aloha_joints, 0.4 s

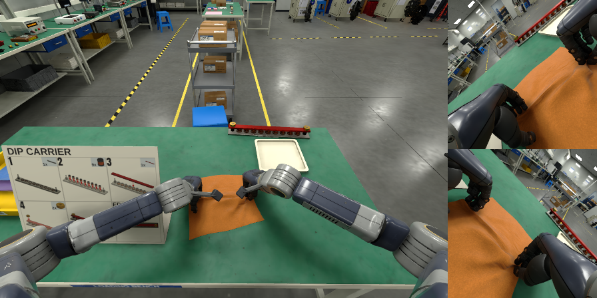R joints 44 58 -93 96 37 -58 39, 518 -89 16, 0 3 -100, 93 36 1, 0, tips 16 31 125, 23 46 124, 3 47 125, -13 47 122, -28 49 109. L joints 43 55 -97 103 21 -71 64, 497 94 15, 3 -2 -100, -100 6 -3, 42, tips 14 -5 124, 21 -61 125, 4 -62 125, -12 -58 122, -28 -67 110. Torso joints 527. Base. Head 0 43. Camera 115 0 613, 73 0 -68, 0 -100 0
[0.747, 0.957, -1.686, 1.794, 0.361, -1.245, 1.109, 0.44, 0.014, -0.005, 0.124, 0.021, -0.061, 0.125, 0.004, -0.062, 0.125, -0.012, -0.058, 0.122, -0.028, -0.067, 0.110, 0.768, 1.011, -1.630, 1.682, 0.640, -1.018, 0.677, 0.00, 0.016, 0.031, 0.125, 0.023, 0.046, 0.124, 0.003, 0.047, 0.125, -0.013, 0.047, 0.122, -0.028, 0.049, 0.109, 0.527, 0.000, 0.000, 0.000, 0.000, 0.749]

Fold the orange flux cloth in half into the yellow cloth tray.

[0.744, 0.955, -1.686, 1.780, 0.353, -1.233, 1.108, 0.22, 0.015, -0.011, 0.124, 0.021, -0.055, 0.125, 0.004, -0.054, 0.125, -0.012, -0.048, 0.122, -0.027, -0.057, 0.110, 0.766, 1.010, -1.631, 1.680, 0.639, -1.017, 0.678, 0.00, 0.017, 0.052, 0.118, 0.020, 0.038, 0.121, 0.004, 0.042, 0.123, -0.013, 0.048, 0.122, -0.028, 0.049, 0.109, 0.526, 0.000, 0.000, 0.000, 0.002, 0.750]
